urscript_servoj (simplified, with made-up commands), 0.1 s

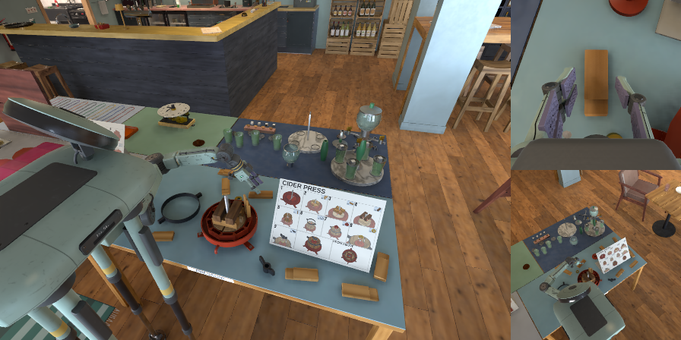R joints -32 82 79 115 -82 -69 -9, 666 -321 63, 15 -55 -82, -96 -27 0, 56. Torso joints 607. Base. Camera -268 -670 952, 73 28 -62, 33 -94 -4
servoj([-0.5502, 1.4312, 1.3758, 2.0126, -1.4370, -1.2026, -0.1579])
rq_move(136)
set_torso([0.607])
set_base([0.000, 0.000, 0.0000])

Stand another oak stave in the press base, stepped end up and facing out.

servoj([-0.5521, 1.4291, 1.3880, 2.0134, -1.4307, -1.1937, -0.1555])
set_base([0.000, 0.000, 0.0002])
